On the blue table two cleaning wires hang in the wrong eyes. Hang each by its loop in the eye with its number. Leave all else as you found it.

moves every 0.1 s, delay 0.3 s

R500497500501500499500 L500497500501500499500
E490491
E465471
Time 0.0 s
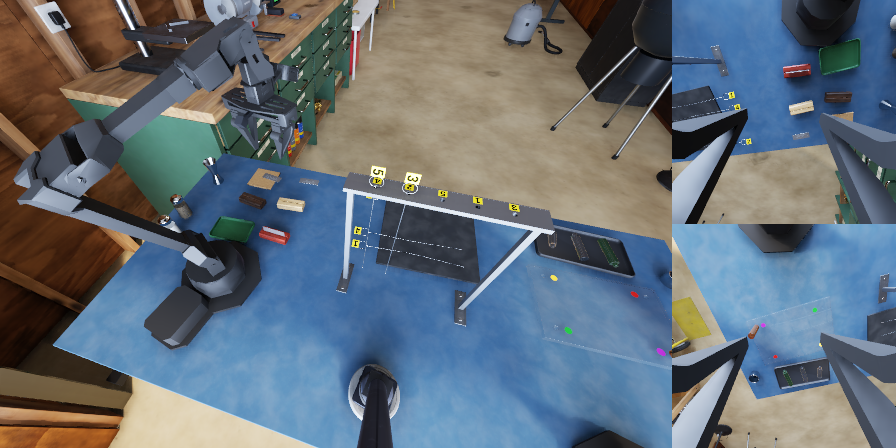C551 R664587281500600499411500546066 L468589372499600499411500546066 E528552

E435447
E416432
E418433
E442452
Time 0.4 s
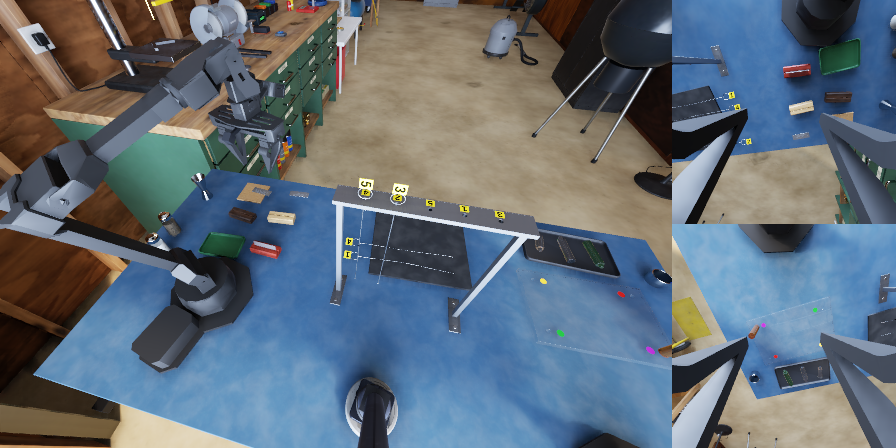C549 R661588288500600499409500542066 L462590370499600499409500542066 E519544

hold
hold
hold
hold
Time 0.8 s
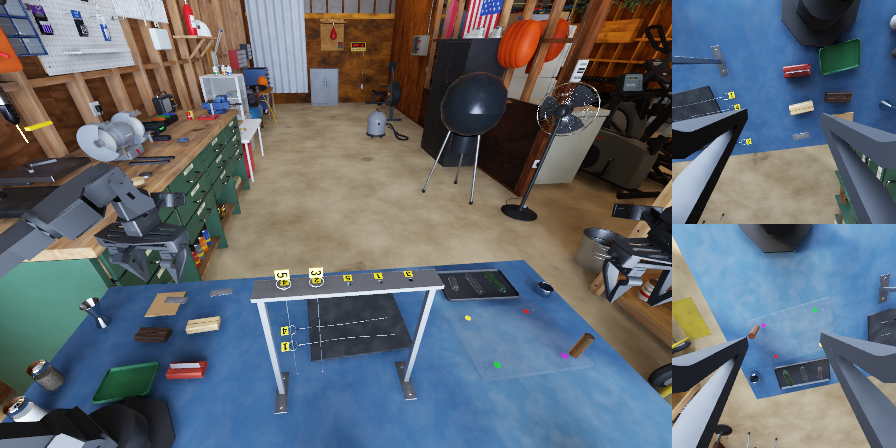C534 R631597333500600499401500512066 L417599349499600499401500512066 E505533

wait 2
R492494499504497502468
R484492498506494504500
R472489498510489506500
R462487497512485508500
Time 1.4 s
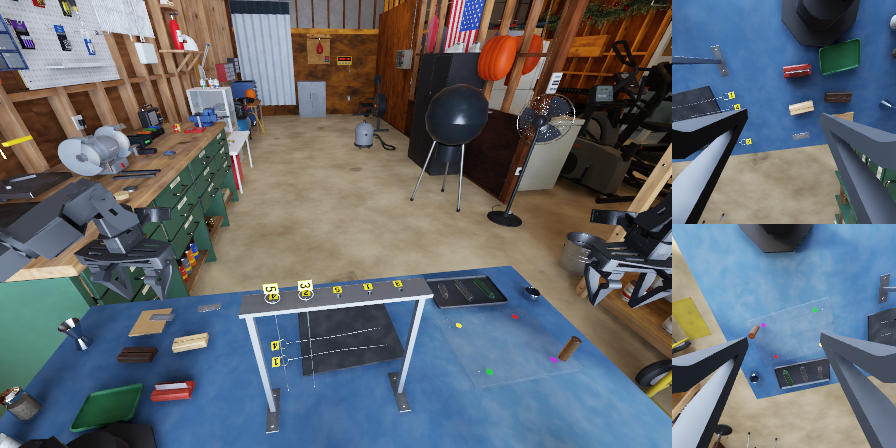C532 R627598338500600499400500508066 L412599345500600499400500508066 E504532

R456486497513483510500
R453485496513482511500
R452485496513482511500
R451485496513482511500
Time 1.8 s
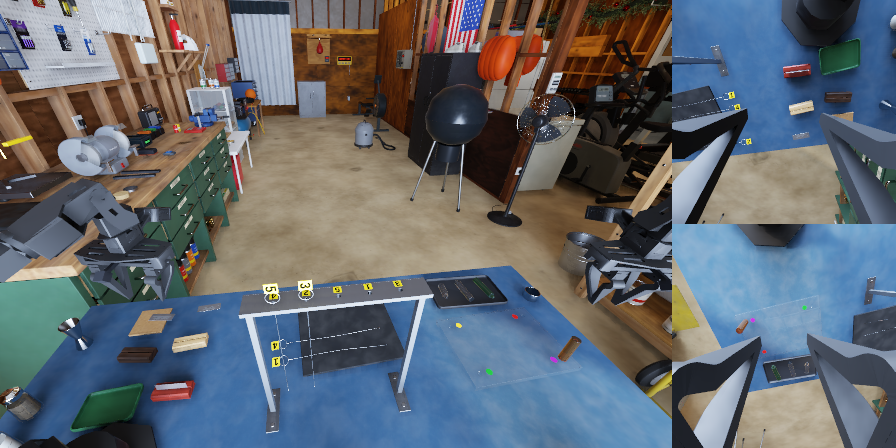C532 R619596338494600507400494496035 L412599345500600499400500508066 E504532

R451485496514482511500
R450484496514483511500
R449484496514483512500
R448484496513483512500
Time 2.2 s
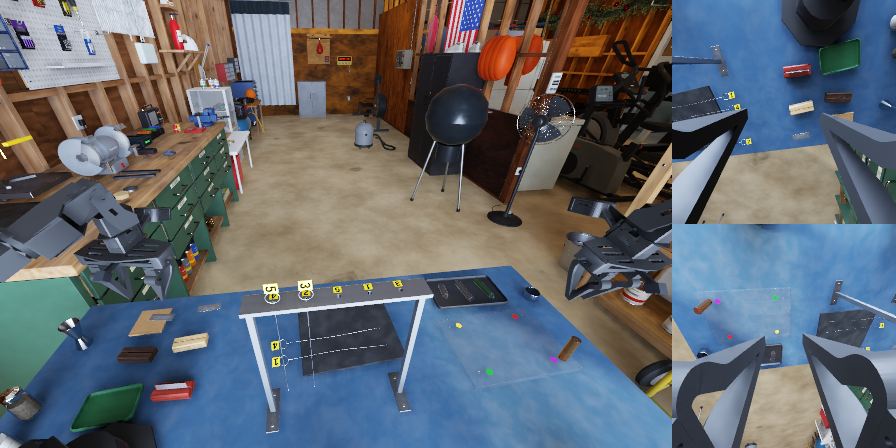C532 R603592338480596517404484475034 L412599345500600499400500508066 E504532

R447484496513483512500
R447484496513482511500
R445485496513482511500
R444485497513482511500
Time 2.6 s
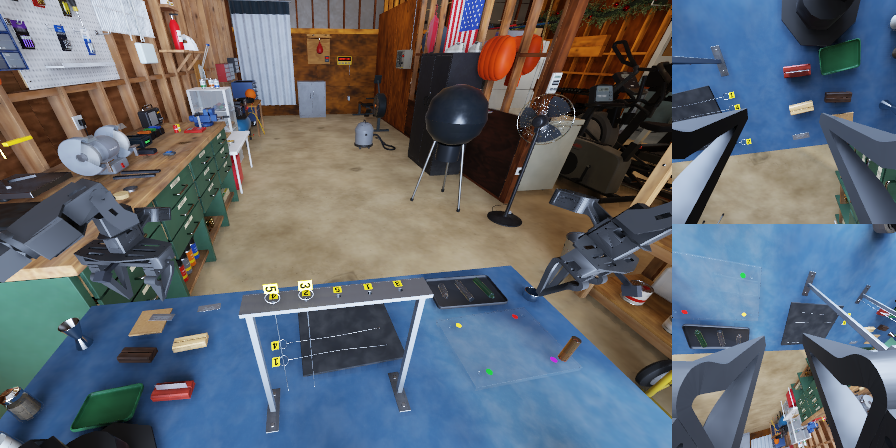C532 R585587338463589525414478453034 L412599345500600499400500508066 E504532

R443484498512483512500
R443482498513483512500
R442480497514483512500
R442478497514483513500
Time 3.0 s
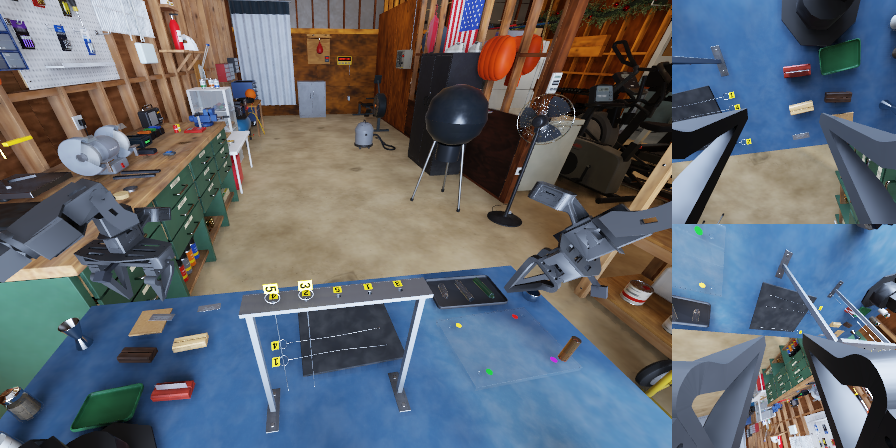C532 R570584337450582528426477436034 L412599345500600499400500508066 E504532

R441477495514483513500
R441477495513483513500
R439477494513483513500
R439477494513484513500
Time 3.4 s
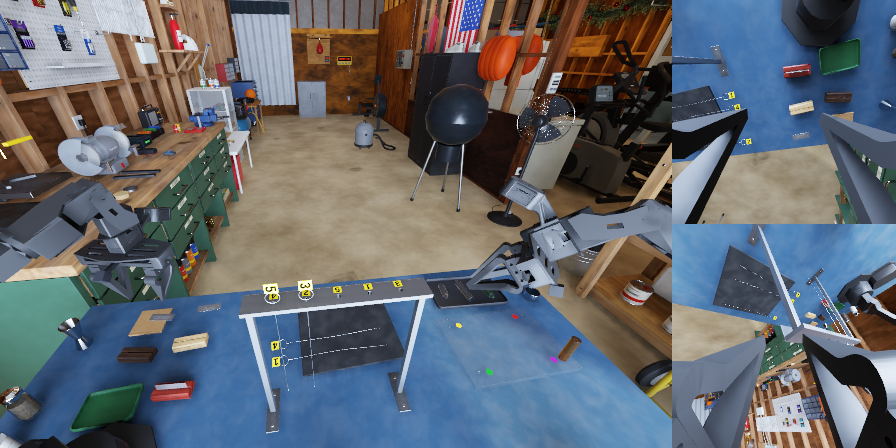C532 R552581336436572527443479421034 L412599345500600499400500508066 E504532

R439476494513484513500
R439476494513484513500
R439475493513483513500
R441475493513484513500
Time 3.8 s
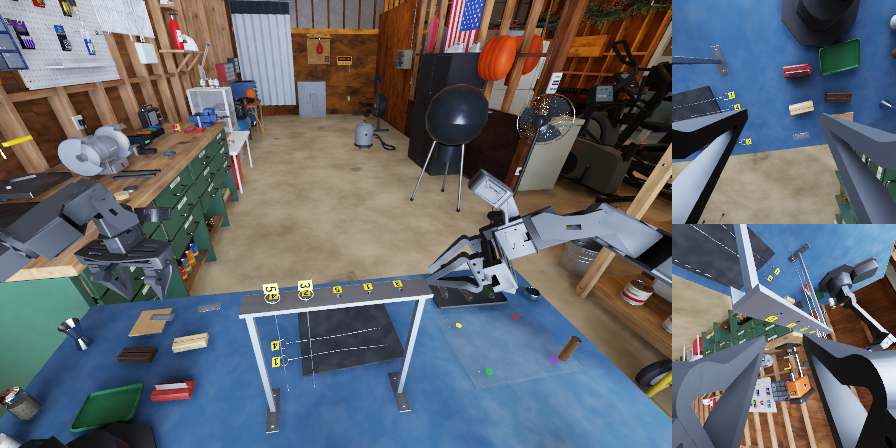C532 R533576335423560523461485409034 L412599345500600499400500508066 E504532

R446476493511486512500
R454478493509488511500
R466481494507491509500
R477483496505494507500
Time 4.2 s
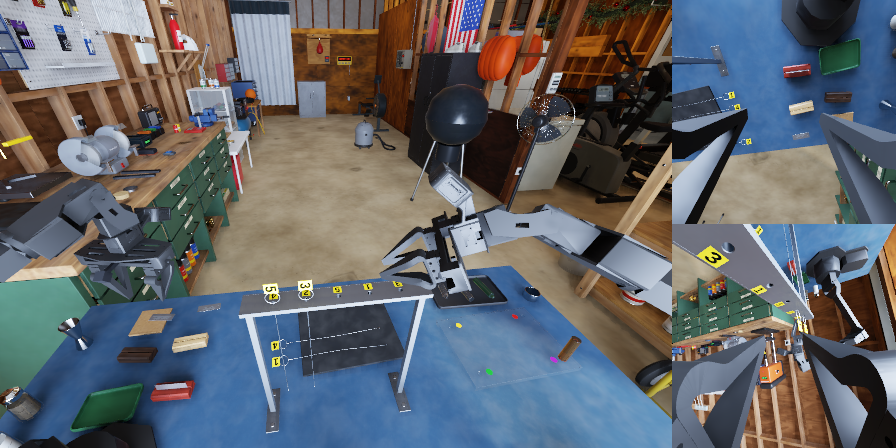C532 R514572333414549515480495402034 L412599345500600499400500508066 E504532

R486485497
R492486497502498504500
hold
R498488498
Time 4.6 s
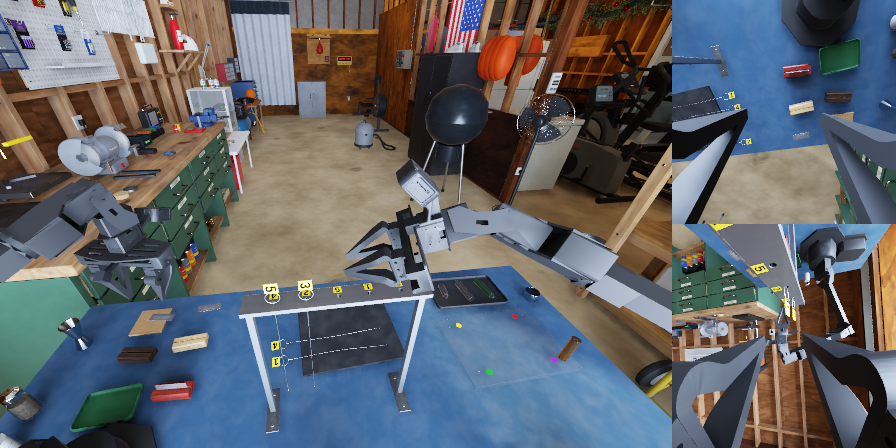C532 R503569332410542509490501400034 L412599345500600499400500508066 E504532

R499489498
hold
R499490498501500503492
R494495498502499502500
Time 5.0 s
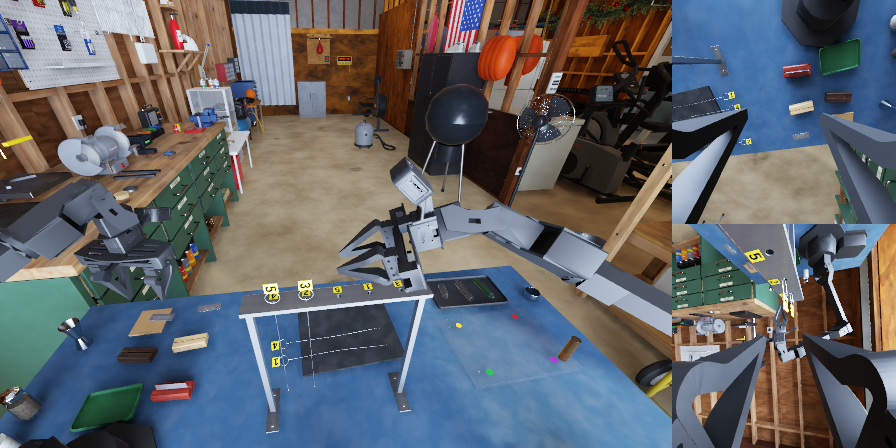C532 R501569332409541508491501400034 L412599345500600499400500508066 E504532

R488501498
R481507498501499501500
R476510498501499500500
R474511498
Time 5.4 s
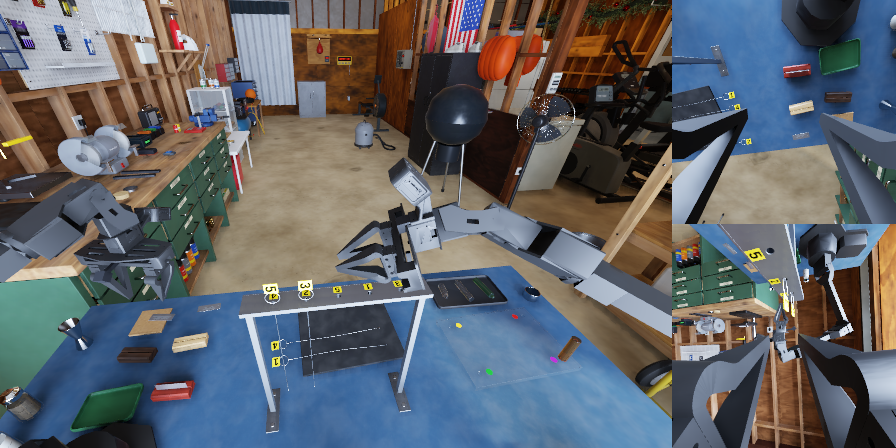C532 R499571332409541508492501400026 L412599345500600499400500508066 E504532

R474510498501499501500
R476506499
R480502499501499502494
R485498499
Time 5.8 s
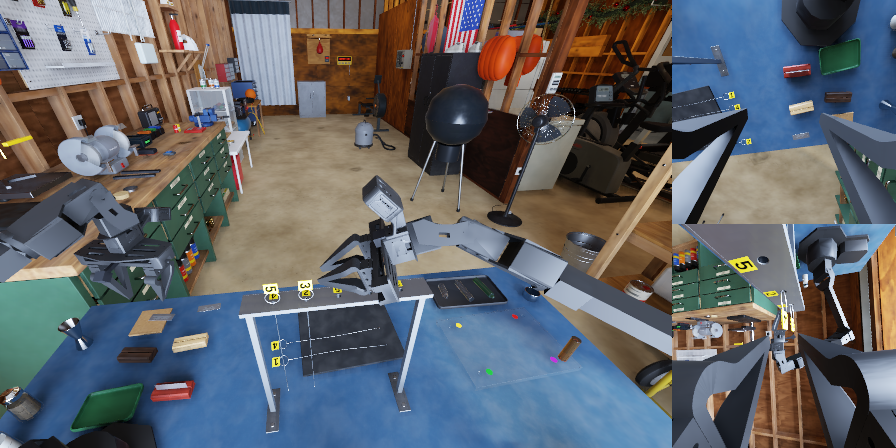C532 R492577332410544507493501400026 L412599345500600499400500508066 E504532

R490494499
R494491500
R497489500501500503480
hold
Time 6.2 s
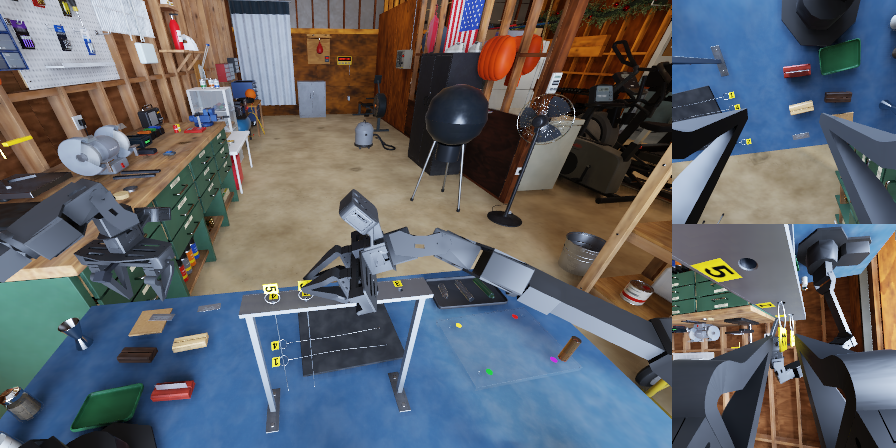C532 R487581332411544506494501400020 L412599345500600499400500508066 E504532

hold
hold
hold
hold
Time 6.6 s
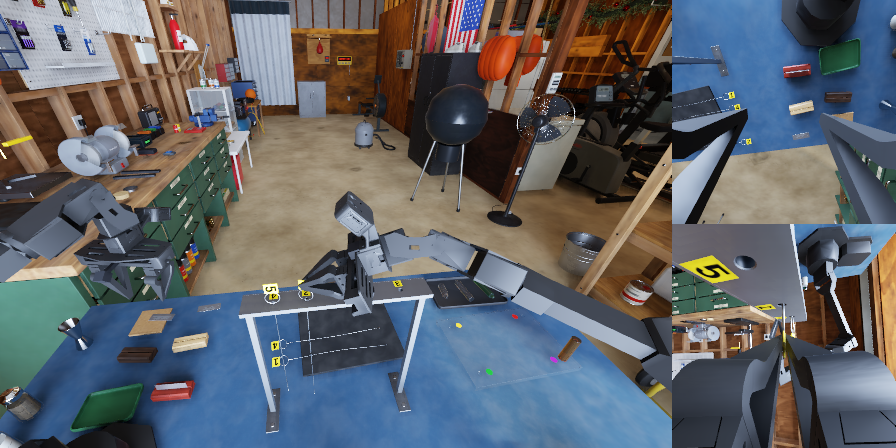C532 R486581332411544506494501400001 L412599345500600499400500508066 E504532

hold
hold
R502475498502500505500
R504462497503501506500
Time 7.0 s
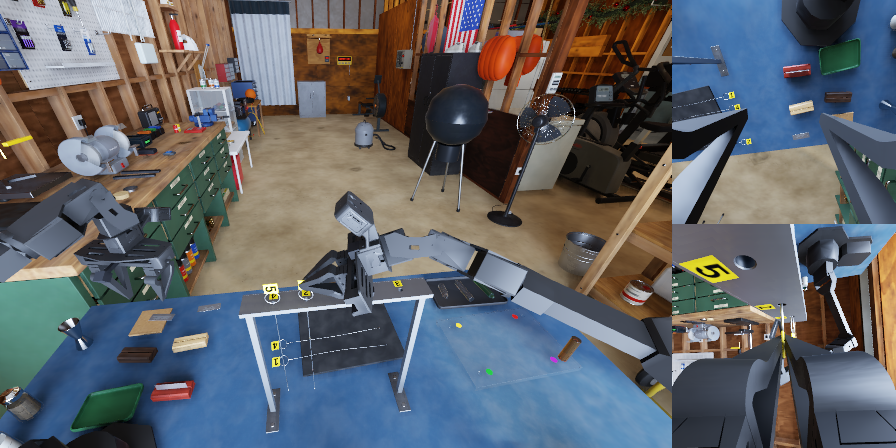C532 R486581332411544506494501400000 L412599345500600499400500508066 E504532

R507451496504501508500
R510446494504501509500
R512442492505501510500
R515436490505502511500
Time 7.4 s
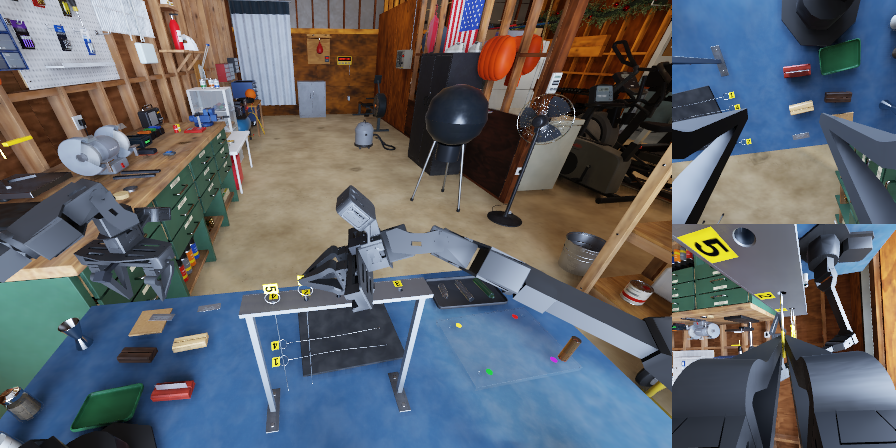C532 R486576333409542508493502400000 L412599345500600499400500508066 E504532

R520425488505503513500
R525416486506505514500
R531410484506506516500
R536409483506506516500
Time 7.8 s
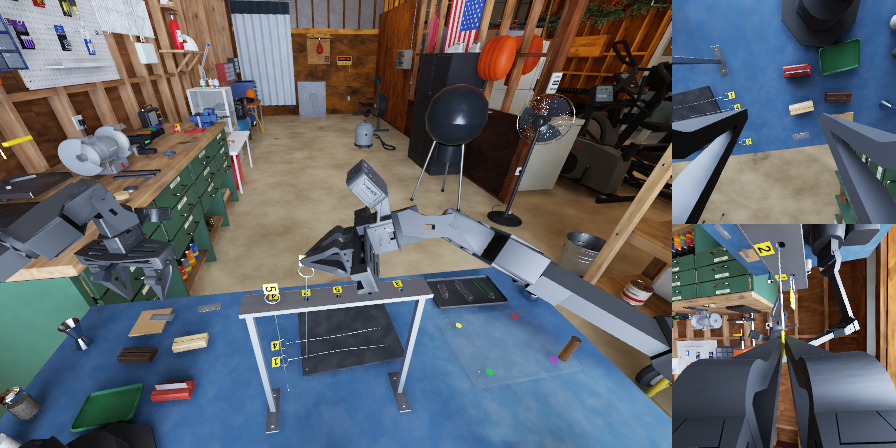C532 R488565332407536511490504401000 L412599345500600499400500508066 E504532

R541412481506506516500
R545415481506506516500
R548420479506506515500
R550424478506505515500
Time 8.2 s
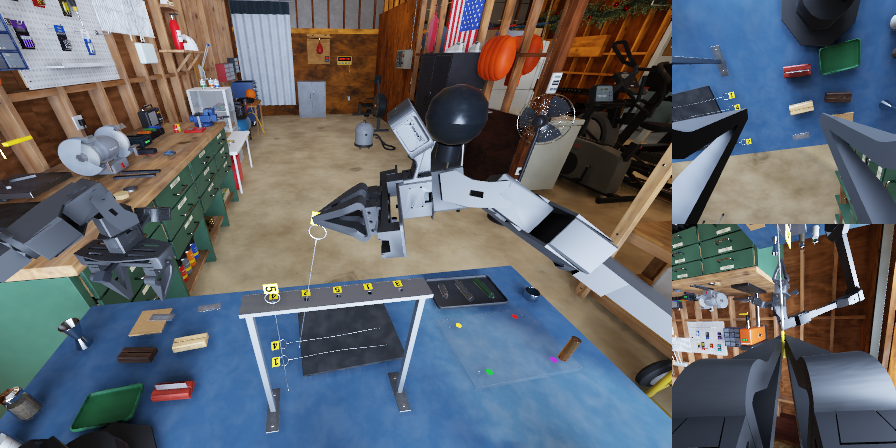C532 R495543329404523518482505402000 L412599345500600499400500508066 E504532

R549431479505504514500
R547439482505503512500
R542452489503503508500
R538463496501504503500
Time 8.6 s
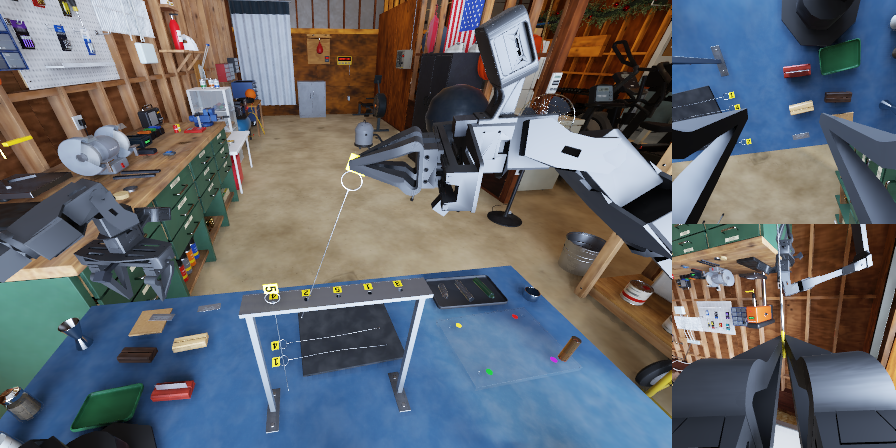C532 R507524324404510525476506403000 L412599345500600499400500508066 E504532

R544468500500505501500
R552471501500505501500
R555478502500505500500
R561480501500505500500
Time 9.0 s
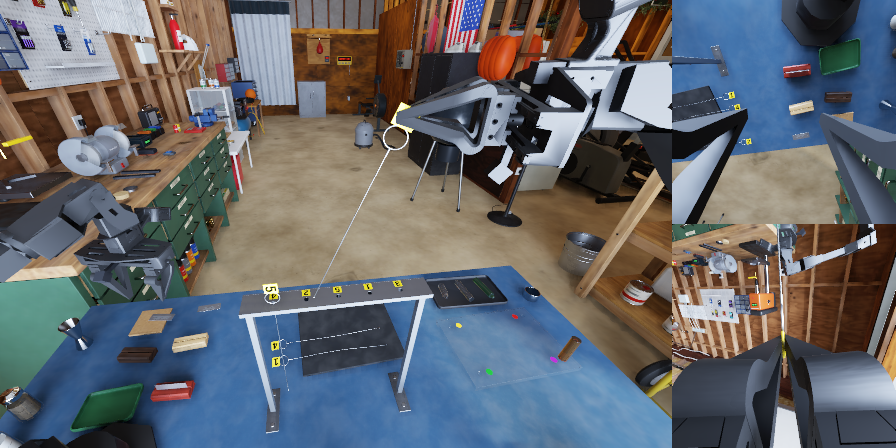C532 R518513323404507528472506404000 L412599345500600499400500508066 E504532

R563482501500505500500
R560487502500505499500
R549493502499507498500
R535498501499507497500
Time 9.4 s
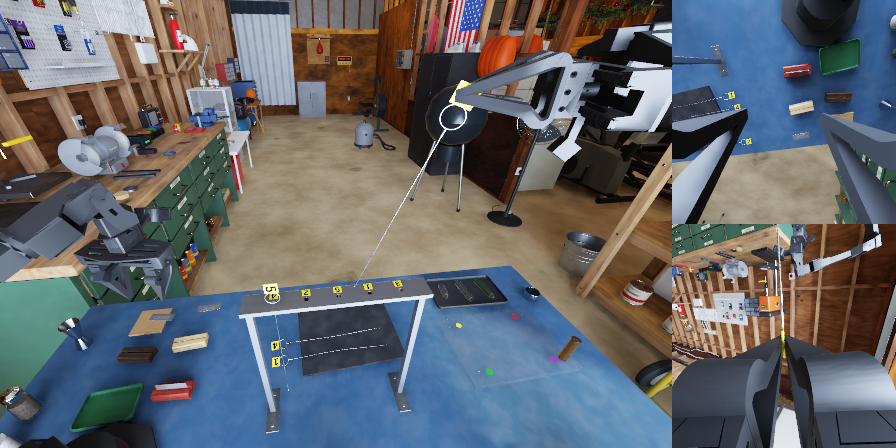C532 R533510325406510534467506406000 L412599345500600499400500508066 E504532

R519500497499506498500
R509500497
hold
R503497495501501501500
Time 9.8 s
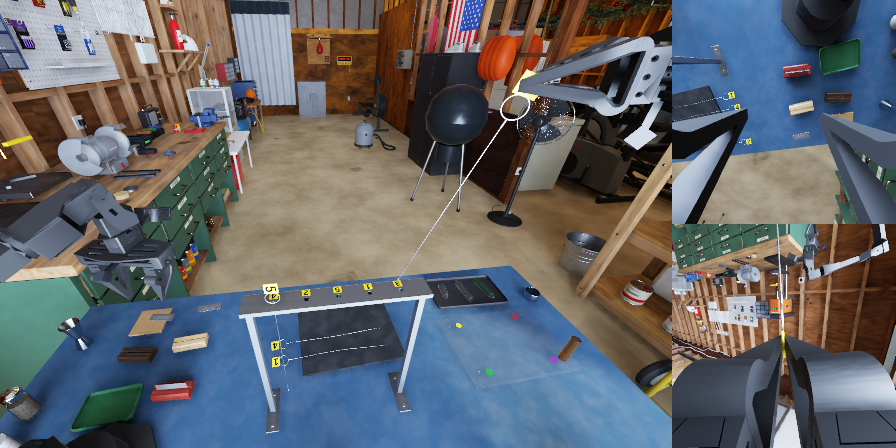C532 R545509327410514541459505409000 L412599345500600499400500508066 E504532

R505495495
hold
hold
R503497495
